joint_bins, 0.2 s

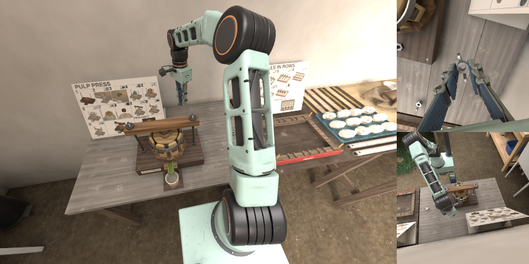R joints 9 42 28 74 -17 71 -100, 602 89 189, -4 3 -100, 87 49 -2, 22. Torso joints 337. Base. Camera -6 120 668, 62 -12 -78, -19 -98 0

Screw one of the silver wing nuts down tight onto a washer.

138 99 138 155 130 128 105 26 128 128 128 128
